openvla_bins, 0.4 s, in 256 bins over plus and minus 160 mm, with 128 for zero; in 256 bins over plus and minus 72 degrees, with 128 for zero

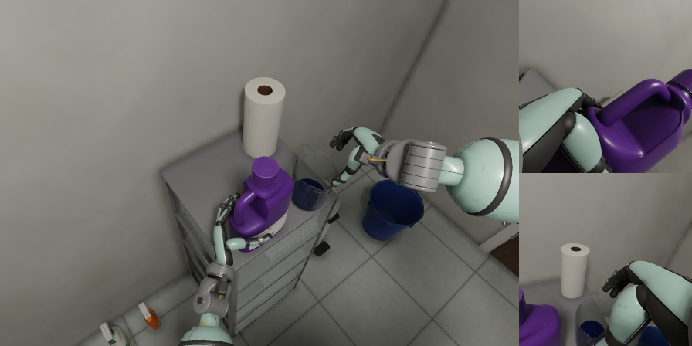R 163 -23 706, -42 41 81, 15 -85 51, 77, tips 15 1 125, 24 94 126, 6 92 126, -10 41 66. L -19 106 828, 78 -53 32, 62 73 -30, 96, tips 15 18 120, 21 -110 123, 4 -111 124, -12 -110 120. Camera 838, 6 -58 -81

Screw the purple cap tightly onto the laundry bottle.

161 157 184 131 117 153 184 128 131 128 128 126 127 128 125 128 128 127 128 128 128 128 128 128 128 255 128 139 121 128 117 119 128 118 120 128 118 121
